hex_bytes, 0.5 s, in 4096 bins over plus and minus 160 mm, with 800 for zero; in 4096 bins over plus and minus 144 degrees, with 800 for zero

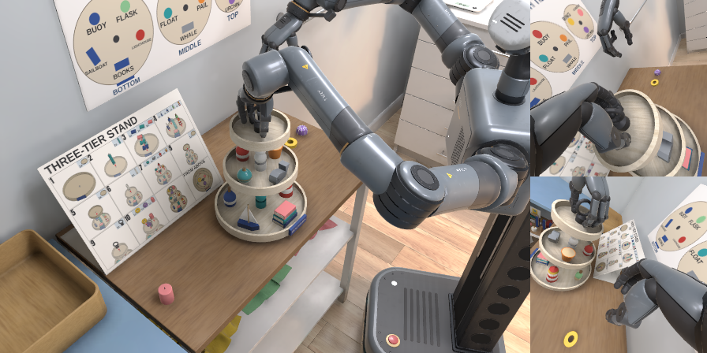R 39 667 1164, 0 100 0, -88 0 -47, 42, tips 17 18 124, 26 76 125, 6 76 125, -13 40 67. L -13 677 916, 1 100 -1, 26 -1 -96, 40, tips 17 -18 123, 26 -75 124, 6 -75 124, -15 -75 121. Base. Camera 970, 0 68 74, 100 0 0

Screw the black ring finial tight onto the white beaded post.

8008008008008008009018008008008008008008008008008008008008157DE8038028014D194F800800800800800800800800800800800800800800800
